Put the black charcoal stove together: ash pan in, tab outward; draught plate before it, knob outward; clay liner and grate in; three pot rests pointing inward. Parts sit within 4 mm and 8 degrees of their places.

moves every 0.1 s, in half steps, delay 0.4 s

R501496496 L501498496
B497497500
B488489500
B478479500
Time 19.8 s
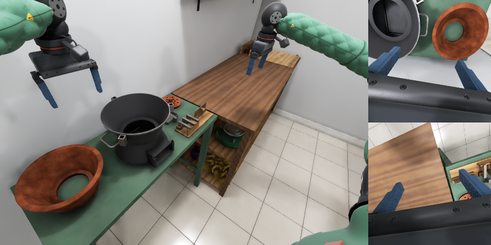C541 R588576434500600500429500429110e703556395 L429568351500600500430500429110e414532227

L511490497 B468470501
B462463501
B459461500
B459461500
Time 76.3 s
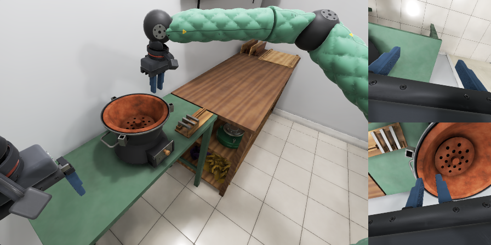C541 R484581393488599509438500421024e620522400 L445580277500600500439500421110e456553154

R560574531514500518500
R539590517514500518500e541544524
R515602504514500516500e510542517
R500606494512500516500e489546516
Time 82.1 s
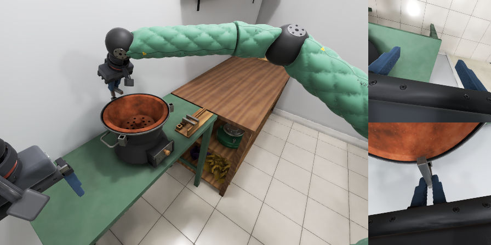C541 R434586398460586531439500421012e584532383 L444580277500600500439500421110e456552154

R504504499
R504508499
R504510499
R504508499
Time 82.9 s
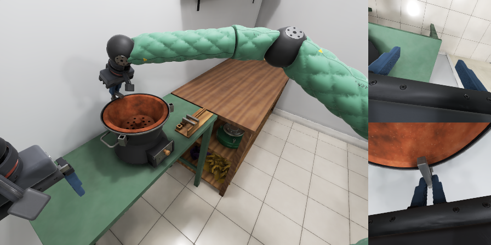C541 R434591398460586531438500421012e584534384 L444580277500600500439500421110e456552154

R504506499
R504508499
R504506499
R504506499
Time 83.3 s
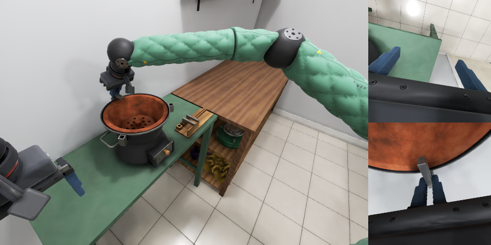C541 R434593398460586531438500421012e584535384 L444580277500600500439500421110e456552154

R504504499
hold
R504498499500500500512
hold
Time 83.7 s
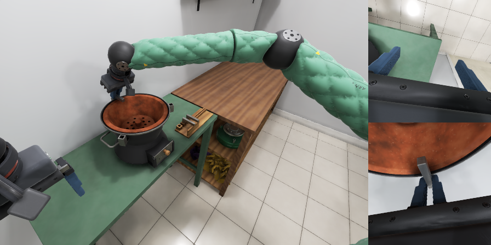C541 R434595398460586531438500421012e584536385 L444580277500600500439500421110e456552154

hold
hold
R504496499
hold
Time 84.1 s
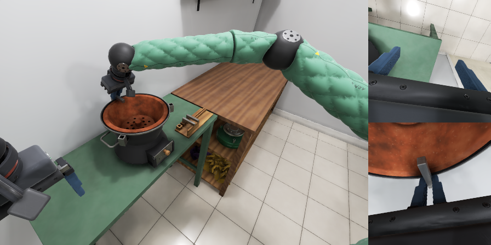C541 R434596398460586531438500421015e584536385 L444580277500600500439500421110e456552154

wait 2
R504474499
R506450500
R520434503498500499500
R537438508497500497500
R566456517493500494500
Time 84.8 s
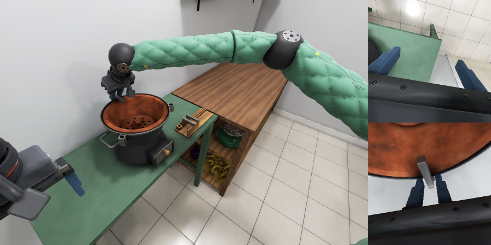C541 R434596398460586531438500421024e584536385 L444580277500600500439500421110e456552154

R590480521492500492500
R603496525493500490500e559496540
R609502525491500487500e562498538
R611504525489500487500e566504539
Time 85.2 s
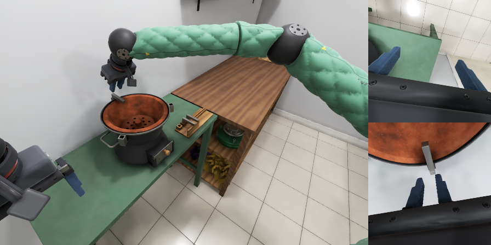C541 R439584399462588530438500421024e591530387 L444580277500600500439500421110e456552154

R611504525489500487500e566510539
R609502525491500487500e567508535
R612504523491500487500e567510534
R613506526489500487500e568512532
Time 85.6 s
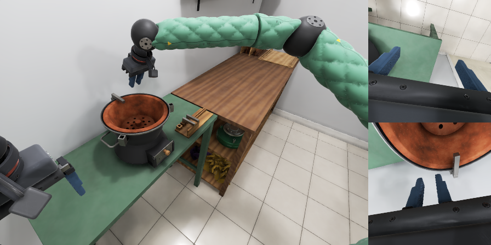C541 R461583404469592524439500421024e608527397 L444580277500600500439500421110e456552154

R610512523489500487500e565516529
R606526522487500486500e559524527
R597546517486500484500e545534525
R578572512486500482500e525542522
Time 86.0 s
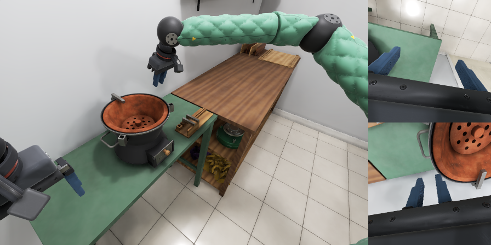C541 R484584410477596518439500421024e627527405 L444580277500600500439500421110e456552154

R555590503488500484500e503546518
R534604497490500485500e481554515
R517606492489500487500e466554511
R503606488491498489500e456556508
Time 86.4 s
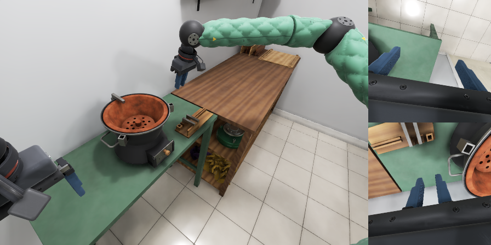C541 R505592414487599509439499421024e640532410 L445580277500600500439500421110e456552154

R499598489494500492500e459552505
R500576492
R500552494
R501524498
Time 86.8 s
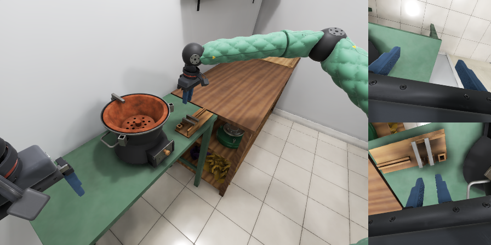C541 R510614413497600501439499421024e637541413 L444580277500600500439500421110e456552154

hold
hold
hold
R502510501
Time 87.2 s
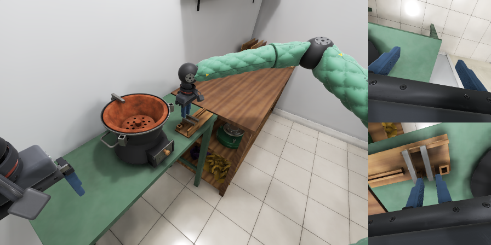C541 R510629411500600500439500421024e634547414 L444580277500600500439500421110e456552154

R502524501
R504528501500498500500
R504520501500498500476
hold
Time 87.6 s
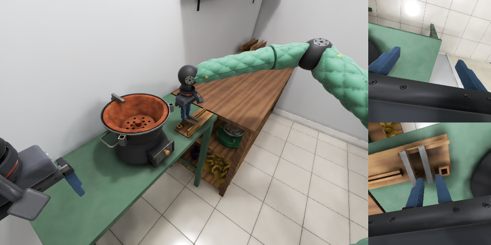C541 R510630411500600500439500421024e634547414 L444580277500600500439500421110e456552154

hold
hold
hold
hold
